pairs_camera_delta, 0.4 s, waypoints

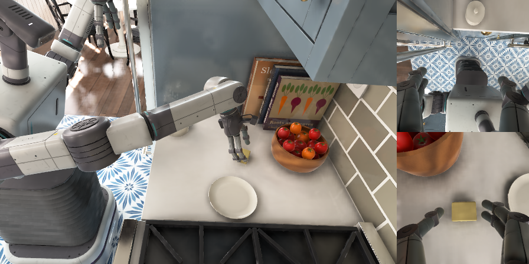R 157 60 810, 40 78 47, -37 61 -70, 69, tips 0 -44 145, 12 43 146, -12 43 146. L -279 -308 728, -7 73 68, 0 68 -74, 126, tips 0 75 145, 12 -74 147, -12 -74 147. Camera 622, 7 -73 -68

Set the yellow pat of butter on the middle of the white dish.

R: position x=-3 y=+14 z=+12 rotation rx=-0.1 ry=+0.2 rz=+0.3 grip=-7 thumb thumb_x=+0 thumb_y=+4 thumb_z=+0 index index_x=+0 index_y=-4 index_z=+0 middle middle_x=+0 middle_y=-4 middle_z=+0 | L: position x=+0 y=+0 z=+0 rotation rx=+0.0 ry=+0.0 rz=+0.0
